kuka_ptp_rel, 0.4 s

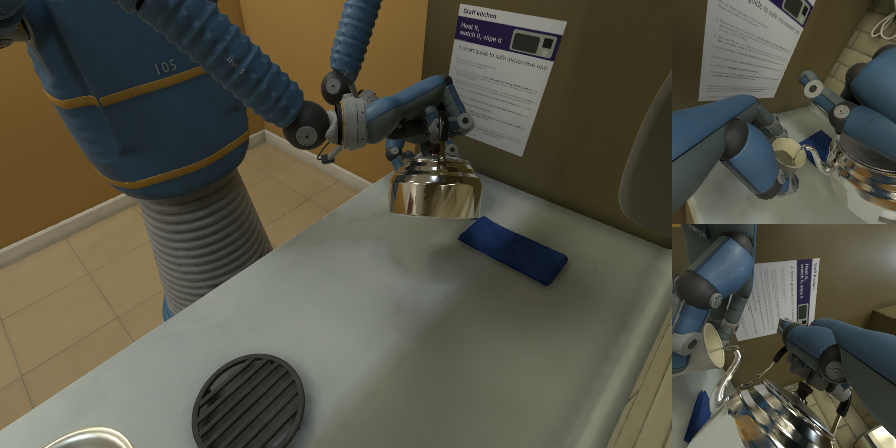R joints 113 -10 28 80 -37 46 -44, 853 239 184, 81 33 -48, -3 85 53, 0, tips 90 159 124, 40 74 91, 9 70 86, -21 66 75. L joints 115 26 22 121 14 71 33, 743 271 59, 70 -41 -59, -50 -87 0, 53, tips 27 -32 198, 42 -112 200, 12 -111 200, -19 -65 105. Torso joints 328. Camera 1126 -358 563, -56 50 -66, 70 71 -6

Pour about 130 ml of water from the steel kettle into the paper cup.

L: GRIP(50.1)
